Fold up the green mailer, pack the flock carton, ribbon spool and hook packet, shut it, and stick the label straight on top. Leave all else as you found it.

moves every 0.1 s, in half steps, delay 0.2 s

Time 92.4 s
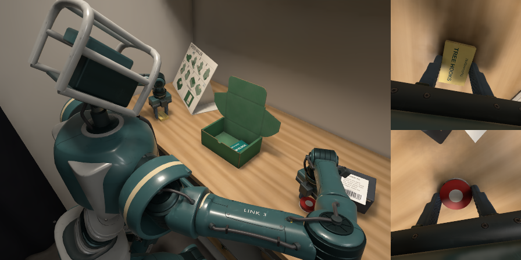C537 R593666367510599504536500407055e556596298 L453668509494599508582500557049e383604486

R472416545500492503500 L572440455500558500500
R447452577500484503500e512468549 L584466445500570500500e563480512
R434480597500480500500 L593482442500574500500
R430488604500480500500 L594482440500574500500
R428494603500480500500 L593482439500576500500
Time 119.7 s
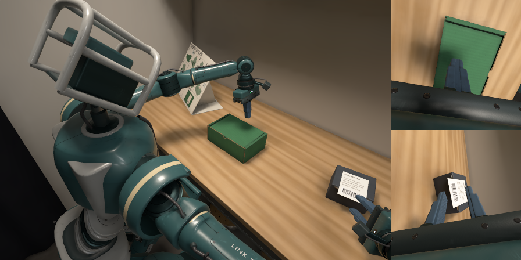C537 R613641350507530595520406528035e540605273 L555635449513598484424500435000e474596456

hold
R508522515514498491500
R515542533528498482493
R526550546530498479500
R531540548525500479489
R528522546515500487500
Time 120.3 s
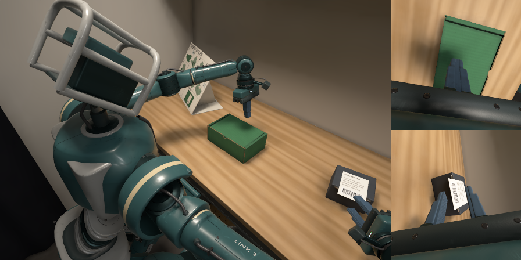C537 R615646354508517598512402516029e547606281 L555634449513598484424500435000e474596456

R524508536508500494478
R513500521
hold
hold
hold
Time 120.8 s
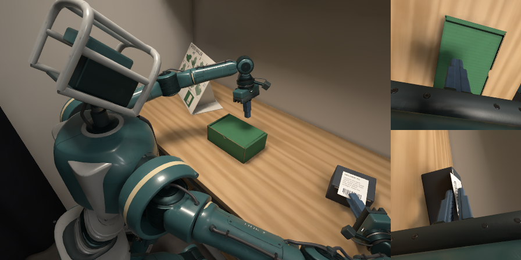C537 R621651363509506599504400506004e553610291 L555634449513598484424500435000e474596456

hold
R488496483501500499500
R476488464
R467476447503500497500
R464468450503500497500
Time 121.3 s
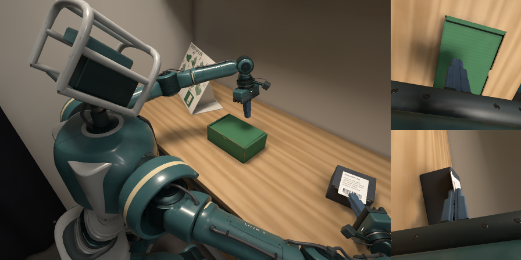C537 R620650363509505599504400504000e552610290 L555635449513598484424500435000e474596456

R459458453
R449448461500502500500
R438458508500504500500
R427478560499506501500
R424490596499506501500
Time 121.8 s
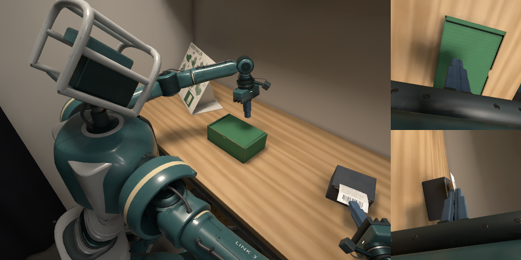C537 R609641350510503599502400503000e540606272 L555634449513598484424500435000e474596456

R426496603499506501500
R426498606499506501500
R428498603499508501500
R437498591497506503500
R445500577497504503500
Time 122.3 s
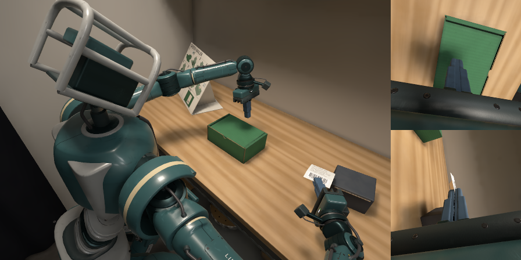C537 R588637374517505598504400504000e535606267 L555634449513598484424500435000e474596456

R451500570499504501500
R454500564499504501500
R459500558499504501500
R461500554500504500500
R462498555500504500500
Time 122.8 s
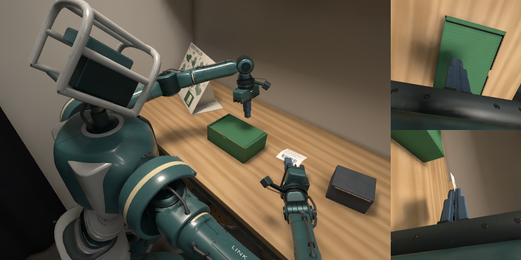C537 R574637394521507598507400506000e542606274 L555634449513598484424500435000e474596456

R460498561500504500500
R455498565499506501500e546488562
R451498570497506500500
R443498584497508500500
R432500596497508503500e553474634
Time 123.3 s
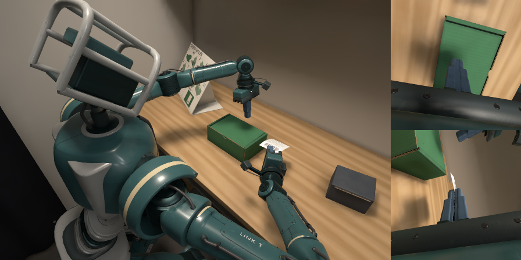C537 R564637408524508597508400506000e549606284 L555634449513598484424500435000e474596456

R428500603497508503500
R428498600497508503500
R439498586497506503500
R453498565499504501500
R473500535
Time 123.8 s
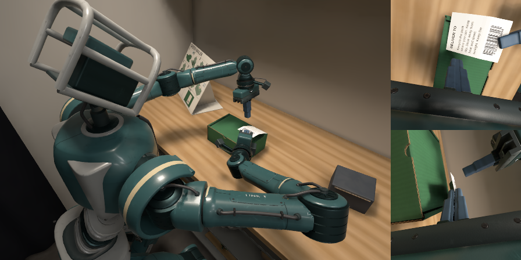C537 R547637432531511595510401509000e561601319 L555634449513598484424500435000e474596456

R491500513
L501500499
hold
R499502499 L500504500499500499500
R493518499 L504524501493500493500
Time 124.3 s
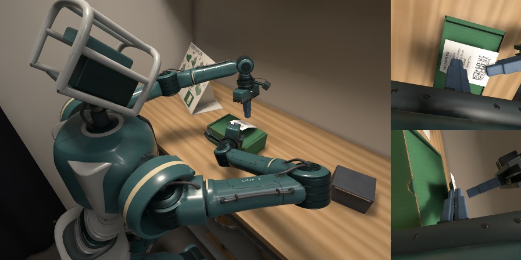C537 R541637441532512594510401509000e561600332 L555634449513598484424500435000e474596456

R486538498 L507548504488500489500
R484544496 L509562505485500489500
R489536495 L506560503488502489500
R494520495 L503548500493502493500
L501534501497500497500
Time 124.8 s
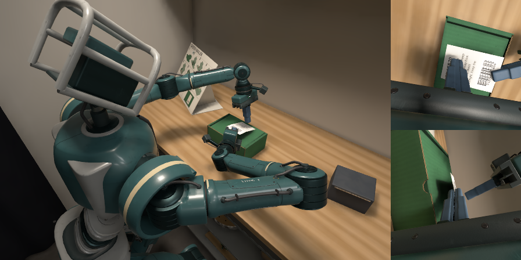C537 R539643440532512594510401509000e561605334 L556643450519595477424500435000e471603460

L501518499
hold
hold
R500496500500500500513
R500492500
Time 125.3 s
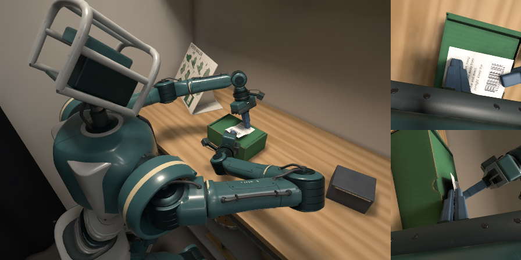C537 R538645440532512594510401509000e561607334 L556649450523594474424501435000e469608462

R500492500
R497496497 L500512500499500501513
R481496482 L496512496
R471494467499500501508 L491512492501500501527
R491486442492500509500 L487512491
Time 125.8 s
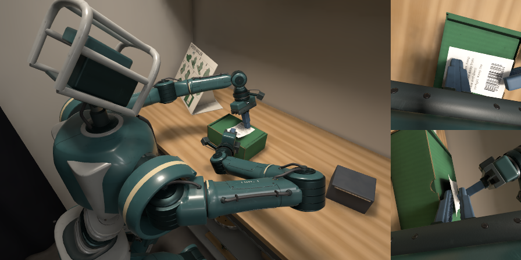C537 R537644439532512594510401509013e561606334 L556649450523594473424500435004e469608462

R519476427486500515512e500444412 L488512492499500501524
R530476435486498517500e491402428 L490512493e493504510
R531482455489498515500e480378465 L493512496
R536486465489500512500e472384480 L494512497
R534488466490502510500e474416470 L493512496
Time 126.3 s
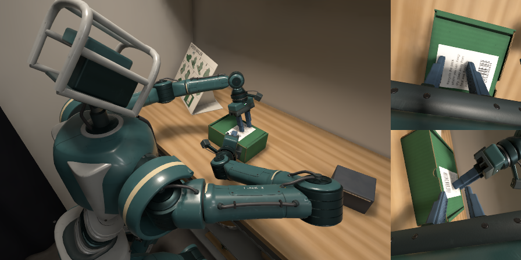C537 R537640425530521593519403516033e561595320 L554649447523594474423501436041e467609465

R525492474495500509500 L493514496
R514496488497500506500 L493514496
R506500497
hold
hold
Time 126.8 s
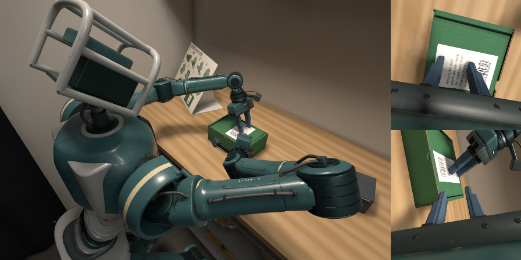C537 R544637418528529591527406522033e556578313 L553649447524594474424502436042e466609466

L493480499499500504540
L482448502499500504540
L450428519499500501540
L409438536500500503532
L387450548e405488575
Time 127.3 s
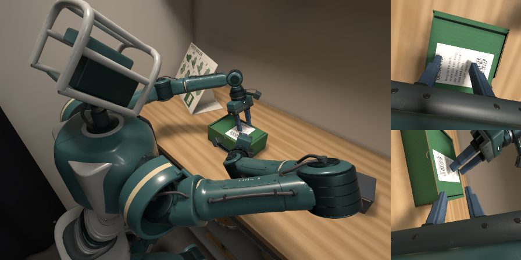C537 R544637418528530591527406522033e556578313 L551644447523594474424501436056e465607467

L381458548500500500500e396490570
L380460546e393494559
L384462545e394496546
L401468539
L423474529
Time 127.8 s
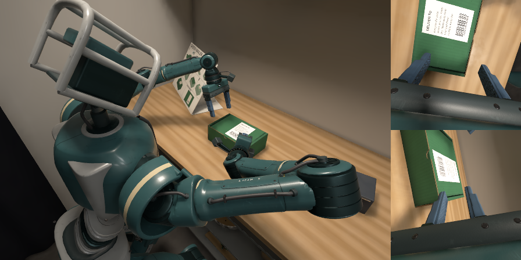C537 R544637418528529591527406522033e556578313 L524631458523594474424501435088e441604484

L457486517
hold
hold
L500500500
R501500499500500497505 L501502499500500500492
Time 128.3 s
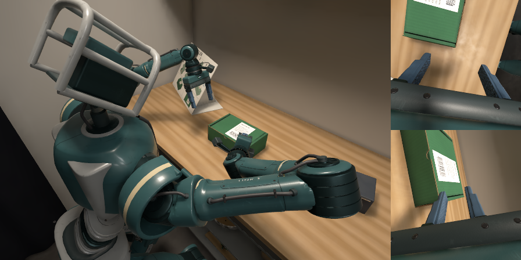C537 R544637418528529591527406522033e556578313 L508626464523594474424500436088e427603489

R510494490503500494500e501514476 L515506490
R522486479508500491506e498528449 L530514479500498500482
R532480469511500488500e492538430 L546520469
R534478466511500485508e487544420 L554526463500500500482
R540474463514500485500e480554413 L558528461500500500500
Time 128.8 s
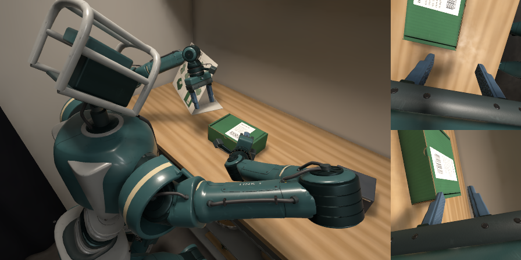C537 R546636416529526592523405520044e556581308 L511627462522594474424500435071e430604488

R543472460516500482508e473564406 L557526460500498500482
R544472456516500482500e463570411 L557526460
R542472458515500481506e459568421 L558526461500500500481
R540474460514500483500e461556439 L560528460500500500500
R536478465512500484504 L558528458500498500482
